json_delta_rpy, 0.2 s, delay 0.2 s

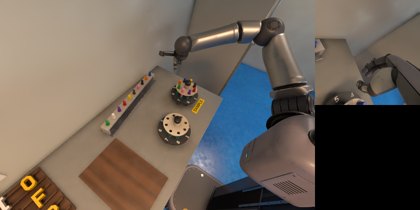R 552 -272 159, -1 0 -100, 39 -92 -1, 18, tips 13 25 103, 19 55 104, 5 55 104, -8 34 55. Base. Camera 304 323 630, 30 -54 -79, -82 -57 8

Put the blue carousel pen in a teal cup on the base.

{"arm": {"position": {"x": 43.0, "y": 11.6, "z": -15.2}, "rotation": {"roll": -0.1, "pitch": 0.2, "yaw": 7.5}, "grip": 0.32}}
